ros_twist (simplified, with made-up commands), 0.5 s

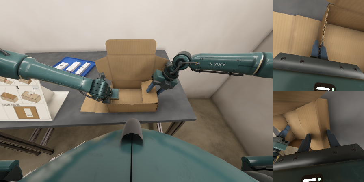R 445 -103 75, 2 42 -91, 1 -91 -42, 50. L 458 128 18, 47 -1 -88, -3 -100 -1, 3. Base. Head -2 50. Camera 104 -3 482, 65 -2 -76, -3 -100 0

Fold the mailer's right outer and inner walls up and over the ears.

right_twist: {linear: {x: 0.008, y: 0.006, z: -0.028}, angular: {x: -0.49, y: -0.45, z: -0.07}}
right_gripper: {position: 0.050}
left_twist: {linear: {x: 0.000, y: 0.000, z: 0.000}, angular: {x: 0.00, y: 0.00, z: 0.00}}
left_gripper: {position: 0.000}
cmd_vel: {linear: {x: 0.000, y: 0.000}, angular: {z: 0.000}}
head: {pan: 0.00, tilt: 0.00}
